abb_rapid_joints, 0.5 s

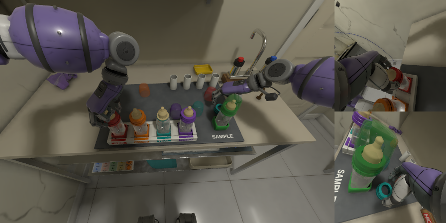R joints 109 65 -101 90 115 -43 -49, 521 -276 58, 0 -1 -100, 52 85 0, 64, tips 15 7 124, 24 86 126, 6 87 126, -10 40 66. L joints 128 32 -111 102 110 -108 -161, 414 173 143, -3 -2 -100, 68 -74 0, 43, tips 23 -18 124, 24 -78 125, 5 -74 125, -10 -43 56. Torso joints 415. Base. Head -3 53. Camera 166 -4 487, 61 -3 -80, -5 -100 0
T_ROB_R: MoveAbsJ [109.0,65.3,-101.2,90.3,114.5,-42.5,-48.9], vmax, fine, tool0;
T_ROB_R: g_MoveTo 64.1;
T_ROB_R: Set_thumb [15.0,7.4,124.3];
T_ROB_R: Set_index [23.9,86.3,125.5];
T_ROB_R: Set_middle [6.1,86.7,125.5];
T_ROB_R: Set_ring [-9.9,40.0,66.0];
T_ROB_L: MoveAbsJ [128.4,31.9,-111.3,101.7,110.2,-107.5,-161.0], vmax, fine, tool0;
T_ROB_L: g_MoveTo 42.8;
T_ROB_L: Set_thumb [22.9,-18.1,124.2];
T_ROB_L: Set_index [23.7,-77.6,125.4];
T_ROB_L: Set_middle [4.7,-74.2,125.1];
T_ROB_L: Set_ring [-9.9,-43.2,55.7];
Set_torso [414.7];
Set_base [0.0,0.0,0.0];
Set_head [-2.7,52.7];

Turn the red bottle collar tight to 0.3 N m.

T_ROB_R: MoveAbsJ [105.9,64.1,-100.9,88.5,115.0,-40.4,-51.0], vmax, fine, tool0;
T_ROB_R: g_MoveTo 61.6;
T_ROB_R: Set_thumb [15.0,9.4,124.3];
T_ROB_R: Set_index [23.9,85.3,125.5];
T_ROB_R: Set_middle [6.1,84.7,125.6];
T_ROB_R: Set_ring [-9.9,40.0,66.1];
T_ROB_L: MoveAbsJ [128.2,32.6,-110.7,100.4,112.2,-107.5,-157.9], vmax, fine, tool0;
T_ROB_L: g_MoveTo 47.1;
T_ROB_L: Set_thumb [23.8,-15.4,124.5];
T_ROB_L: Set_index [22.0,-80.2,125.7];
T_ROB_L: Set_middle [4.9,-76.3,125.3];
T_ROB_L: Set_ring [-9.9,-43.3,55.8];
Set_base [-0.1,0.1,0.0];
